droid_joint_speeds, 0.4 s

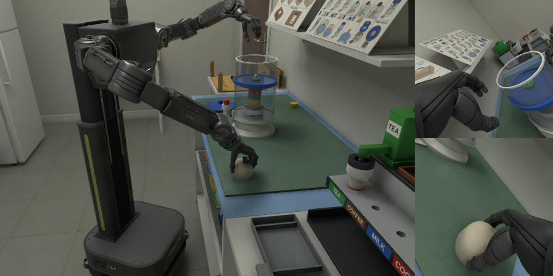R joints 88 37 -122 79 109 -20 -19, 593 -160 39, 0 1 -100, 67 74 1, 65, tips 13 2 106, 20 80 106, 5 79 106, -8 34 52, -17 33 47. L joints -12 88 37 106 112 -58 -18, 483 378 393, 31 -20 -93, -78 50 -37, 48, tips 13 -9 104, 20 -69 105, 5 -70 105, -9 -34 56, -18 -33 50. Torso joints 740. Base. Camera 814 -1079 603, -32 84 -43, 94 35 -1

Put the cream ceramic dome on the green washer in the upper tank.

[0.40, -0.07, -0.17, 0.23, -0.09, -0.09, 0.37, 0.38, 0.000, 0.000, 0.000, 0.000, 0.000, 0.000, 0.000, 0.000, 0.000, 0.000, 0.000, -0.003, -0.001, 0.001, -0.005, 0.00, -0.02, 0.00, 0.01, -0.01, 0.00, 0.00, 0.40, 0.000, 0.000, 0.000, 0.000, 0.000, 0.000, 0.000, 0.000, 0.000, 0.000, 0.000, 0.000, 0.000, 0.000, 0.000, 0.004, 0.000, 0.000, 0.000]
